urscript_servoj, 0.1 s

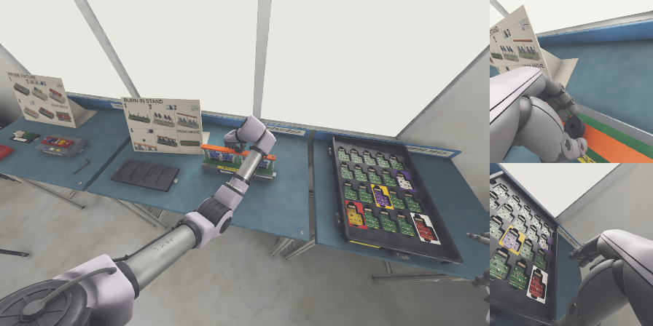R joints 24 34 110 24 -77 0, 593 -449 250, 30 -21 -93, 95 12 28, 96, tips 15 -12 123, 26 105 124, 5 106 125, -16 106 122, -40 102 103. L joints 47 -3 63 -37 -98 68, 642 345 164, 0 -2 -100, -25 -97 2, 31, tips 15 -24 124, 23 -70 125, 5 -70 125, -11 -40 66, -27 -38 59. Torso joints 489. Base. Camera 222 39 744, 51 32 -80, 53 -85 0
servoj([0.4123, 0.5952, 1.9141, 0.4209, -1.3369, -0.0021]) # right
rq_move(0) # right
set_thumb([0.015, -0.012, 0.123]) # right
set_index([0.026, 0.105, 0.124]) # right
set_middle([0.005, 0.106, 0.125]) # right
set_ring([-0.016, 0.106, 0.122]) # right
set_little([-0.040, 0.102, 0.103]) # right
servoj([0.8213, -0.0437, 1.0989, -0.6471, -1.7168, 1.1898]) # left
rq_move(173) # left
set_thumb([0.015, -0.024, 0.124]) # left
set_index([0.023, -0.070, 0.125]) # left
set_middle([0.005, -0.070, 0.125]) # left
set_ring([-0.011, -0.040, 0.066]) # left
set_little([-0.027, -0.038, 0.059]) # left
set_torso([0.489])
set_base([0.000, 0.000, 0.0000])

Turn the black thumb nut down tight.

servoj([0.4115, 0.5968, 1.9146, 0.4237, -1.3365, -0.0007]) # right
servoj([0.9815, -0.0535, 0.7724, -0.6845, -1.8520, 1.6382]) # left
set_index([0.022, -0.069, 0.125]) # left
set_base([0.000, 0.000, 0.0002])
